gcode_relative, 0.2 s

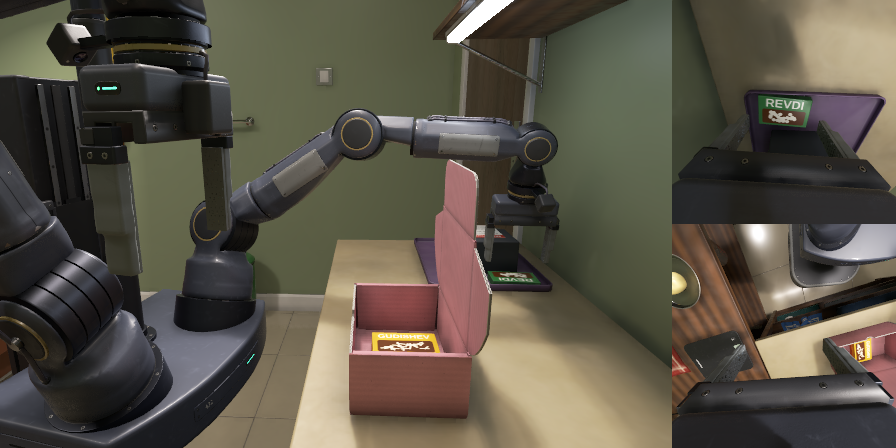R 320 -310 252, 0 0 -100, 0 100 0, 110. L 644 307 68, -3 17 -98, -99 -15 0, 98. Base. Camera 532 -602 341, -27 93 -24, 96 27 -1

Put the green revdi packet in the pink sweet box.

T2 G91 G1 X-1.1 Y2.8 Z-23.2 A-0.2 B0.0 C1.4 S98.0
